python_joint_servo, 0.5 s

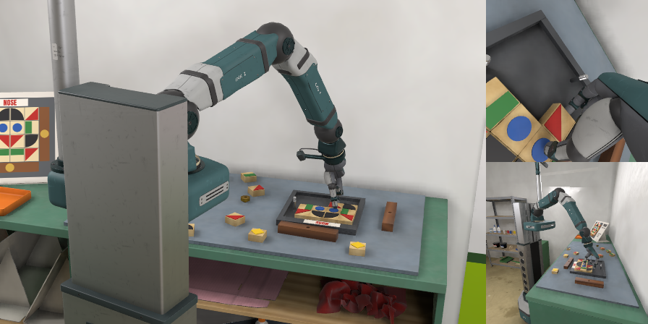R joints 12 64 79 15 -33, 661 -138 49, -24 -28 -93, 92 24 -31, 30, tips 15 17 124, 15 79 125, 6 43 74. Torso joints 760. Base. Camera -1081 -833 821, 82 47 -33, 51 -86 2
arm.servo_j([0.217, 1.108, 1.387, 0.266, -0.570])
arm.gripper.move(0.030)
arm.move_thumb(0.015, 0.017, 0.124)
arm.move_index(0.015, 0.079, 0.125)
arm.move_middle(0.006, 0.043, 0.074)
torso.move(0.760)
base.move(0.000, 0.000, 0.000)

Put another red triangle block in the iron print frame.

arm.servo_j([0.174, 1.022, 1.452, 0.244, -0.604])
arm.gripper.move(0.034)
arm.move_thumb(0.015, 0.013, 0.124)
arm.move_index(0.016, 0.080, 0.125)
